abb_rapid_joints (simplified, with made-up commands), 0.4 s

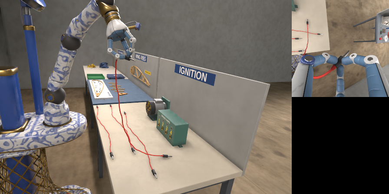R joints 23 18 -47 52 15 82 57, 374 -434 564, 27 -47 -84, -53 -80 28, 13, tips 0 -16 132, 11 6 131, -14 8 132. Torso joints 584. Base. Camera 198 -1091 625, 35 89 -30, 93 -35 7
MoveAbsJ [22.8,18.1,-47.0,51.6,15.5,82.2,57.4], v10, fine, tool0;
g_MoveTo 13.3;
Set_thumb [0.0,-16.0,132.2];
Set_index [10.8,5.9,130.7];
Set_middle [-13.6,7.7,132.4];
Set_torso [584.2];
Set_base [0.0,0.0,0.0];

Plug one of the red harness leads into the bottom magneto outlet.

MoveAbsJ [22.9,18.2,-47.0,51.5,15.5,82.3,57.4], v10, fine, tool0;
g_MoveTo 0.0;
Set_thumb [0.0,-9.1,127.4];
Set_index [10.0,4.6,130.7];
Set_middle [-7.2,-0.2,126.6];
Set_base [-0.1,0.1,0.0];
